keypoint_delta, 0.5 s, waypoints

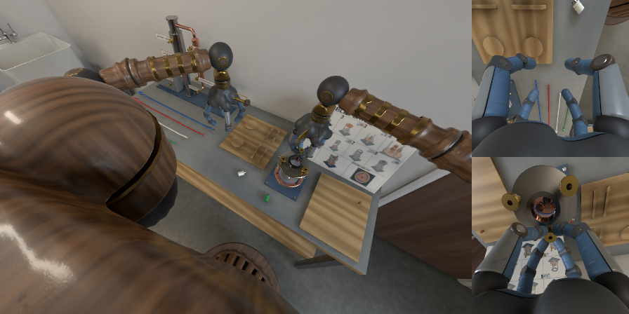R 282 585 442, 0 100 0, 2 0 100, 21, tips 0 -20 179, 21 -2 179, 2 20 179, -20 2 178. L -50 560 593, 0 100 0, 21 0 -98, 84, tips 0 52 179, 52 0 179, 0 -52 179, -52 0 179. Camera 1608, 0 82 57, 100 0 0

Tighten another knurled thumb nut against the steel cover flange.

R500499500499499517501499485t500530479i458506469m496460469r539494470 L500500500501500495499500504t500500500i500500500m500499500r500500500
